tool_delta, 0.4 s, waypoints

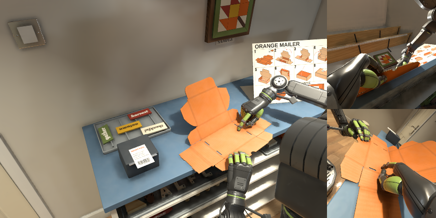R 355 625 727, -18 98 -13, -91 -21 -35, 0, tips 33 78 94, 29 110 121, 6 40 64, -10 37 59, -22 37 55. L 270 612 539, 22 10 97, -13 99 -7, 0, tips 17 -42 124, 22 -56 126, 4 -52 124, -12 -48 121, -27 -50 110. Base. Camera 620, -2 58 82, 100 4 0

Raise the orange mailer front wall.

R500494508504500501500t500500500i497483505m500500499r500500500l500500500 L495484500468507467500t501467482i498521491m501506496r500503499l500499500 B500500500
